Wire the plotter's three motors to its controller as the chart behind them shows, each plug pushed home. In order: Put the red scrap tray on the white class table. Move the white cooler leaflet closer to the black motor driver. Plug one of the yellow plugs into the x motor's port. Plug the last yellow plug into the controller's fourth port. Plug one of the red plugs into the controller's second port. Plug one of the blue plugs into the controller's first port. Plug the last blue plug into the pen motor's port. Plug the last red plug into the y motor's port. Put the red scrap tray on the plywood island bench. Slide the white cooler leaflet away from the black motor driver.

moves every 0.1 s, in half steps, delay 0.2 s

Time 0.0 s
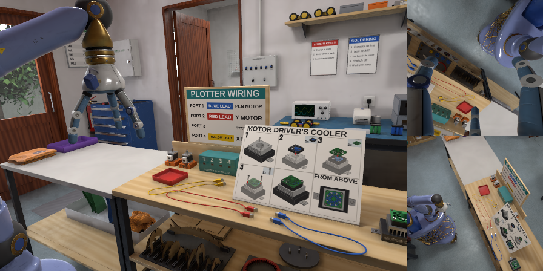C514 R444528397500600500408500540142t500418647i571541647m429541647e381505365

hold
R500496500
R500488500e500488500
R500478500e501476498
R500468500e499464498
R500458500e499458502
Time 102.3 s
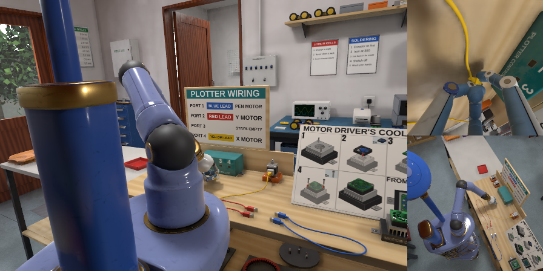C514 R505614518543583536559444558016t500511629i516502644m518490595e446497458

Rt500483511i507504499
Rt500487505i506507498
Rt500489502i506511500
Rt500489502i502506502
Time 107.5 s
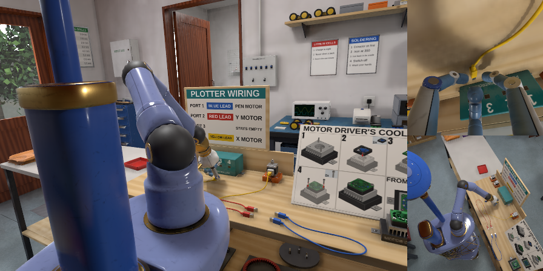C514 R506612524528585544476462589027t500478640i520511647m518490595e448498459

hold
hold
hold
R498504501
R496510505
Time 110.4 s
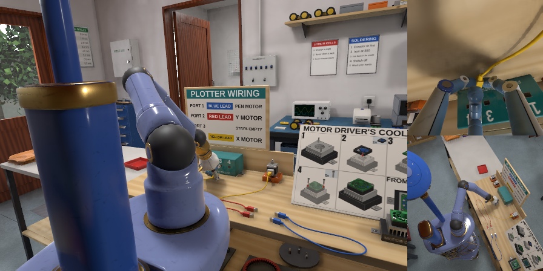C514 R506615525528585545475462589012t500495641i509515644m518490595e447502461

R508470502493516494500e643418488
R512456508489524488500e665428484
R512454493475536487500
R506462485465534486500
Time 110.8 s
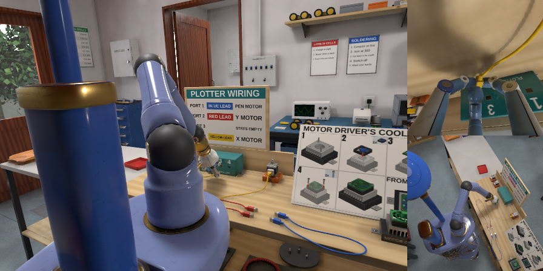C514 R508609525534586538482466592012t500495641i509515644m518490595e471487459

R504472487461520483500
R509480492457500482500
R512484495454482479500
R511488497453472476500
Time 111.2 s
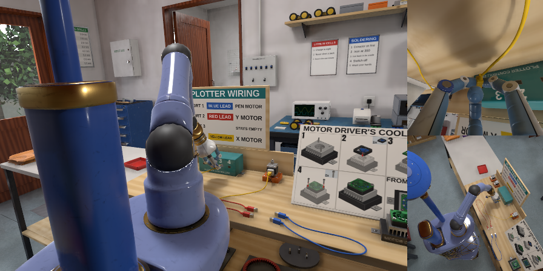C514 R510601522550586510495491600012t500495641i509515644m518490595e480489461

R508492500454470472500
R508496500455472468500
R508498500454472466500
R506496500455472462500
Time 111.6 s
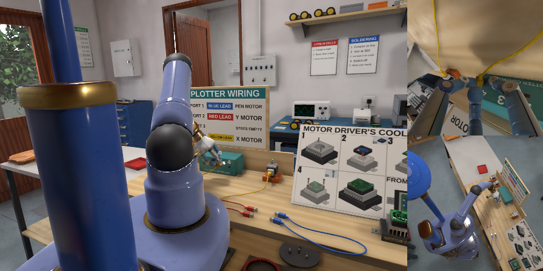C514 R513599521564577493478527594012t500495641i509515644m518490595e477498466

R505498497458474459500
R505500497462474458500
R505500497463472456500
R507502498466474457500
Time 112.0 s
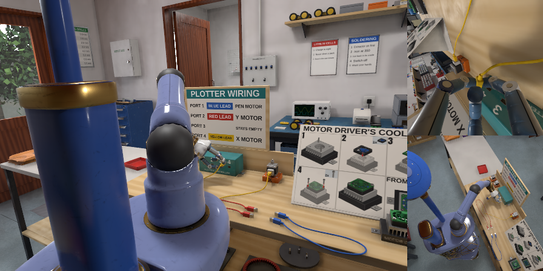C514 R515597521583554487473561574012t500495641i509515644m518490595e469509471

R508510500474478461500
R509516505481484472500
R507518506488490484500
R505514505496496493500
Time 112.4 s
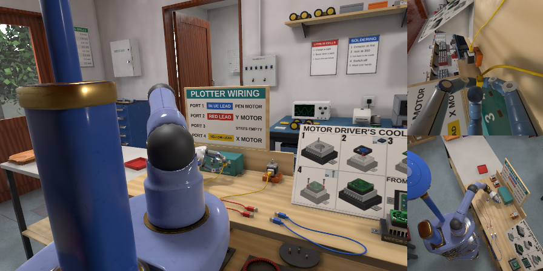C514 R517597521596528493480581556012t500495641i509515644m518490595e462518472

hold
hold
hold
R499506504498500499500
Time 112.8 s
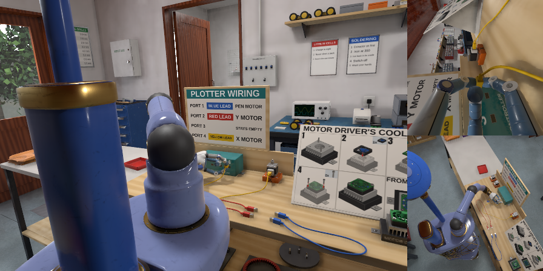C514 R518600522598520495485585551012t500495641i509515644m518490595e460524473

R500512508496500499500
R498520514492500498500
R498524520490502497500
R500524521492502498500
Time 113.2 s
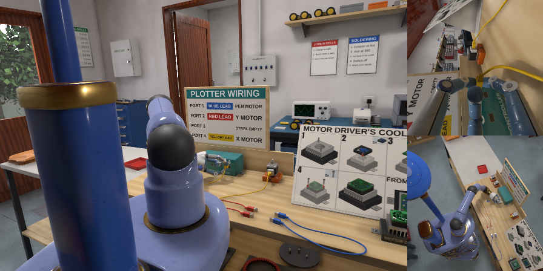C514 R518601523598520495485585550012t500495641i509515644m518490595e461526474

R503518519494500498500
R504508514
R504502509
hold
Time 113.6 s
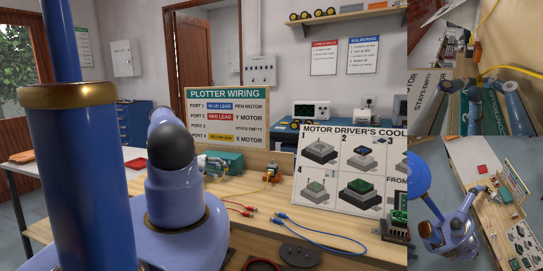C514 R518606527598518493487588545012t500495641i509515644m518490595e462536475

hold
hold
hold
hold
R503500503
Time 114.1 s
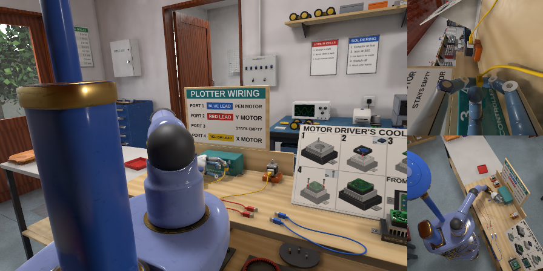C514 R519606528598518493487589545012t500495641i509515644m518490595e462538475

R505500505
R506500508
R509500507
R509502507
R507500506
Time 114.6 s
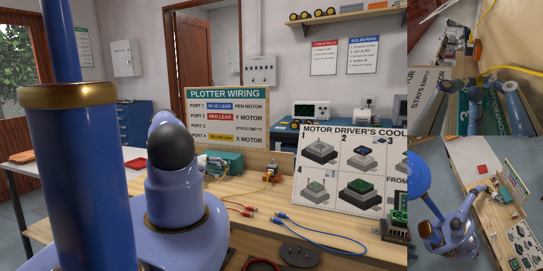C514 R519606529598518493487589545012t500495641i509515644m518490595e463539475

hold
hold
hold
R501500504
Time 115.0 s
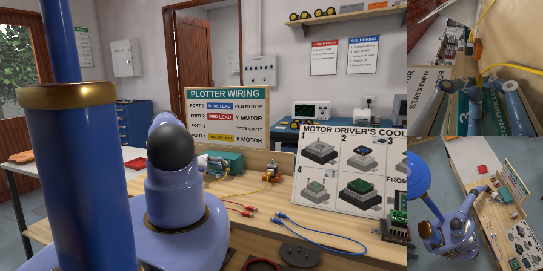C514 R520606530598518493487589544012t500495641i510515644m518490595e463540475

R499500502
R500500500
hold
R502498501
R503498503
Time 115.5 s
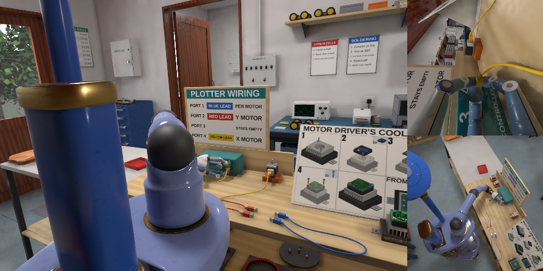C514 R520607530598518493487589544012t500495641i510515644m518490595e463539475

R505498504
R505500505
hold
hold
